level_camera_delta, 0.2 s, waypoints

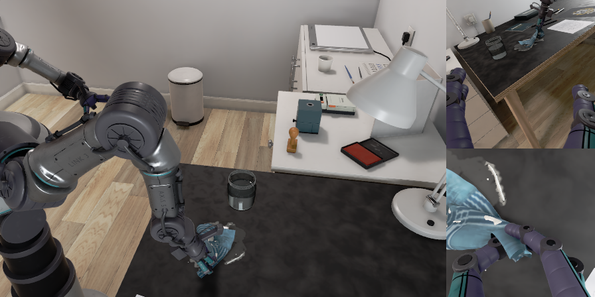R -24 631 482, 44 89 14, 30 0 -95, 0, tips 0 -9 94, 8 -7 94, -8 9 94. L -344 512 909, 71 17 -68, -69 35 -63, 83, tips 0 50 96, 8 -49 97, -8 -49 97. Camera 1425, 0 58 82, 100 0 0

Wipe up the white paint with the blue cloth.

R524500499502500492500t500510495i500492495m500500500
